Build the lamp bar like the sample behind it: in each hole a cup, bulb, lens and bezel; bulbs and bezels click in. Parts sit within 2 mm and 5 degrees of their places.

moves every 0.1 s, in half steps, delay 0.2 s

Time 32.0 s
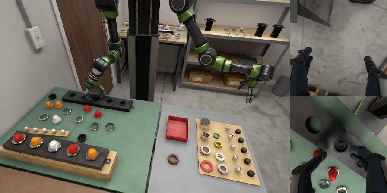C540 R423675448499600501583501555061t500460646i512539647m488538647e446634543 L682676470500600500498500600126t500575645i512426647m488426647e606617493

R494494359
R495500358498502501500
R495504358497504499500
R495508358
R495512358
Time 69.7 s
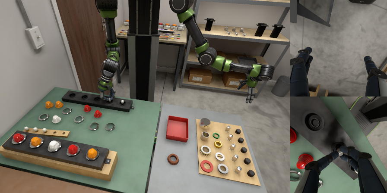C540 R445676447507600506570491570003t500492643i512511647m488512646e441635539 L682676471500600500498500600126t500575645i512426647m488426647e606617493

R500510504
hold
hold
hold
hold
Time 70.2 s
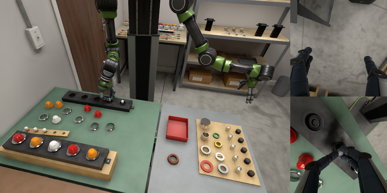C540 R445676447507600507570490570003t500491644i512511647m488511647e441635539 L682676470500600500498500600126t500575645i512426647m488426647e606618493

Rt500505498i500494498m500495498
R499510503t500501500i500501500m500501500
Rt500499500i500502500m500502500
Rt500497500i500503500m500503500
Rt500496500i500504500m500504500
Rt500493501i500507501m500506501
Rt500492502i500508501m500506501
Rt500492502m500505501
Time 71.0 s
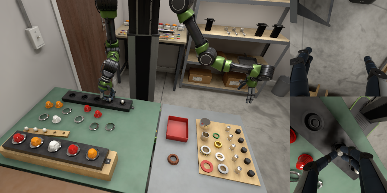C540 R445677447507600507570490570012t500486644i512515646m488515646e441635540 L682676470500600500498500600126t500575645i512426647m488426647e606617493

R497498502t500496501i500501500m500501500
R497494502t500499501i500499500
R497490502t500501500
R498486501
R498486501
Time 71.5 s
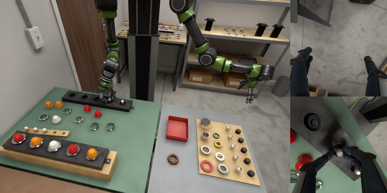C540 R445677447507600507570490570022t500480646i512519647m488519647e441635540 L682676470500600500498500600126t500575645i512426647m488426647e606617493

hold
hold
hold
hold
R491484496t500493500i500507500m500507500
R481472488498502501500
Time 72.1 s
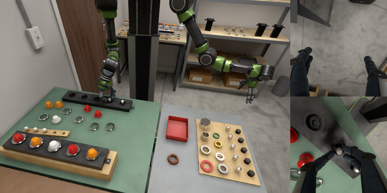C540 R445675447507600507570490570021t500481645i512519647m488519647e441635539 L682676470500600500498500600126t500575645i512426647m488426647e606617493

R453468465498506501500
R428474443497508502500
R405484424498512504500
R391490414498512504500
R386492413498512504500
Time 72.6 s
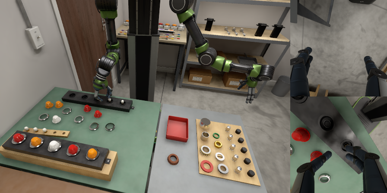C540 R438670441507600506573491568035t500474646i512525647m488525647e443636535 L682676470500600500498500600126t500575645i512426647m488426647e606617493

R385494411498514504500
R385496411498514504500
R385498411498514504500
R384500409496514505500
R384500409496514505500
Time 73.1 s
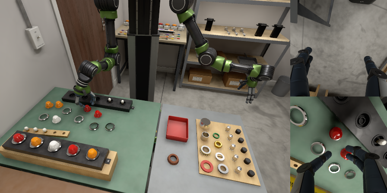C540 R413669421505600504579493561035t500474646i512526647m488526647e442637510 L682676470500600500498500600126t500575645i512426647m488426647e606617493

R385502411496514505500
R385502411496514505500
R387504410496514505500
R387506410496514505500
R388508411498514504500
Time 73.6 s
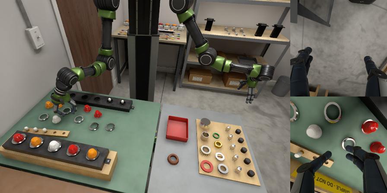C540 R393670404503600502584496553035t500474646i512526647m488526647e435634494 L682676470500600500498500600126t500575645i512426647m488426647e606617493

R392510416498514504500
R407514428498512504500
R427518441496510505500
R455516464
R477512481497504502500
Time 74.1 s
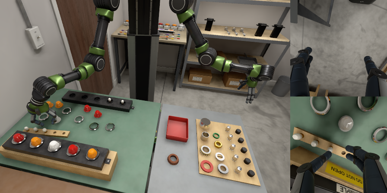C540 R372672387501600501589498545035t500474646i512526647m488526647e424624474 L682676470500600500498500600126t500575645i512426647m488426647e606617493

R492508495
hold
hold
hold
hold
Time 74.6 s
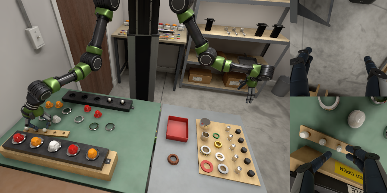C540 R367674384500600500590500543035t500474646i512526647m488526647e420621469 L682676470500600500498500600126t500575645i512426647m488426647e606617493

R498512501t500505500i500494500m500494500
R497524502
R497532502t500505500i500494500m500494500
R498532504t500505500i500494500m500494500
R499526503t500505500i500494500m500494500
R499518503t500505500i500494500m500494500
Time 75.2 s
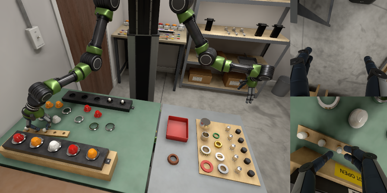C540 R367678384500600500590500543025t500478645i512520647m488520647e420621469 L682676470500600500498500600126t500575645i512426647m488426647e606617493

Rt500505500i500494500m500494500
Rt500505500i500494500m500494500
Rt500501499i500498499m500498499
R498498501t500504498i500497498m500497498
R498484501t500507497i500494497m500494497
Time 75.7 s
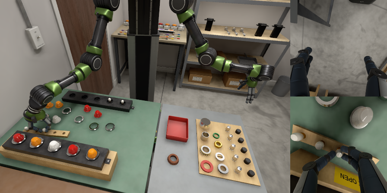C540 R367681384500600500590500543011t500485646i512513648m488513648e420621469 L682676470500600500498500600126t500575645i512426647m488426647e606617493

R499464505500502500500t500509496i500493497m500493497
R503444528500504500500t500508497
R508436559500508500500
R511444592500508500500
R513458614500510500500
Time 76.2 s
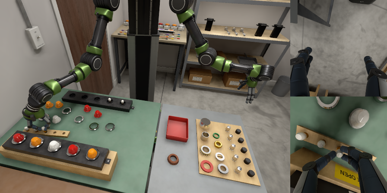C540 R367676386500600500591500542009t500486645i512512646m488512646e421623472 L682676470500600500498500600126t500575645i512426647m488426647e606617493

R515474629502510499500
R516484633502510499500
R517492635502510499500
R517496635502512499500
R518500637502512499500
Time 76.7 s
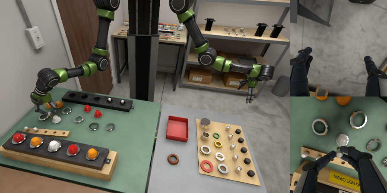C540 R370669406500600499593501537009t500486645i512512646m488512646e427631487 L682676470500600500498500600126t500575645i512426647m488426647e606617493

R518502637502512499500
R518506637500510500500
R517508635500510500500
R516510633502510499500
R514510627502510499500
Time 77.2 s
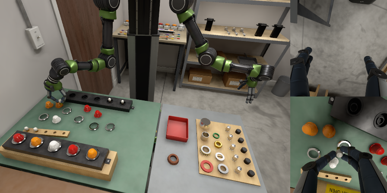C540 R374668433500600499596500529009t500486645i512512646m488512646e437637507 L682676470500600500498500600126t500575645i512426647m488426647e606617493

R513512609502508499500
R509512588500508500500
R507512557
R502512529
R500508512
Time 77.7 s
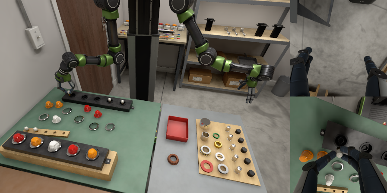C540 R377670457500600500597500523009t500486645i512512646m488512646e449637523 L682676470500600500498500600126t500575645i512426647m488426647e606617493

hold
hold
hold
R498510501498500497500
R498520501495500496500
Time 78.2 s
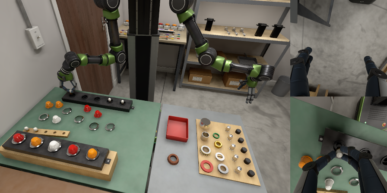C540 R377672460500600500598500522009t500486645i512512646m488512646e451637526 L682676470500600500498500600126t500575645i512426647m488426647e606617493

R498524501495500496500
R497524502
R499522503
R499520503
hold
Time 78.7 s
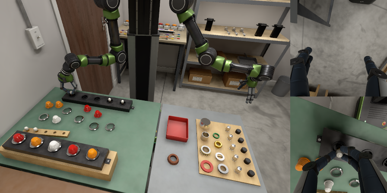C540 R377676460502600498598499522009t500486645i512512646m488512646e452637526 L682676470500600500498500600126t500575645i512426647m488426647e606617493

R498508501
hold
hold
hold
R497498502502500496500t500505498i500495498m500495498
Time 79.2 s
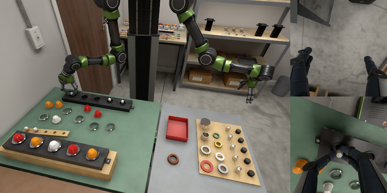C540 R378678460502600497598499522009t500486645i512512646m488512646e452637527 L682676470500600500498500600126t500575645i512426647m488426647e606617493

R496494500505500492500t500502499i500498499m500498499
R494488501507500489500t500499500i500501500m500501500
R493482500506500487500t500498500i500502500m500502500
R494484501505500490500t500497500i500503500m500503500
Ri500503500m500503500
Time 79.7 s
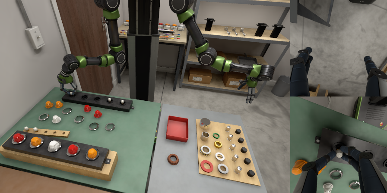C540 R377676460507600500597493522013t500484645i512513647m488514647e450637524 L682676470500600500498500600126t500575645i512426647m488426647e606617493

hold
R498498501i500503500m500502500
Rm500502500
hold
Rt500499501
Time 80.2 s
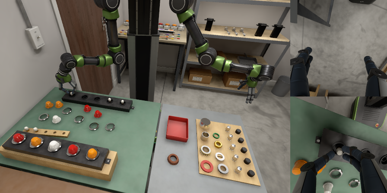C540 R377675460509600502597490521019t500482645i512518647m488518647e448638522 L682676470500600500498500600126t500575645i512426647m488426647e606617493

hold
Rt500504500i500495500m500495500
R499500503500502500500t500505500
Rt500505500i500495500m500495500
R499502503500500500500t500505500i500495500m500495500
Rt500505500i500495500m500495500
R498502501500500500500t500505500i500495500m500495500
